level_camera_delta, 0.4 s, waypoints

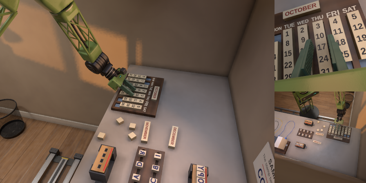R -15 660 781, 74 65 -17, -23 0 -97, 32. Base. Camera 702, 0 64 77, 100 0 0

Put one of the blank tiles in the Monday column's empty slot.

R454491359504553506511 B500500500
